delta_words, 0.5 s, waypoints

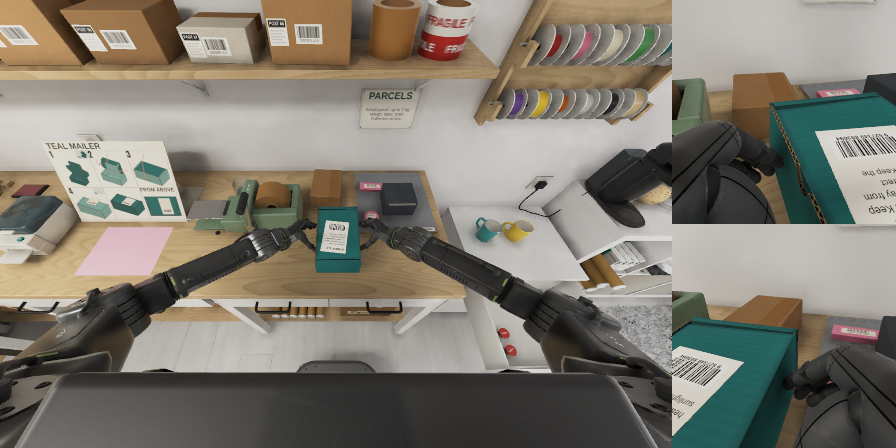R 82 618 390, -67 74 3, 4 0 100, 76, tips 11 -3 104, 17 85 105, 3 86 105, -10 86 102, -23 84 88. L -71 619 388, 66 75 4, 6 -1 -100, 77, tips 7 5 104, 15 -84 106, 3 -85 105, -11 -86 102, -23 -85 87. Base. Head 0 54. Camera 1585, 0 82 58, 100 0 0

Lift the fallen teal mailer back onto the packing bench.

R left 6 up 2 near 3 tipaway 0 close 2t505500501i502495501m500500500r500500500l500501499 L up 1 near 2 tipaway 0 open 1t506501500i503500500m500500500r500500500l500501501 B502499500
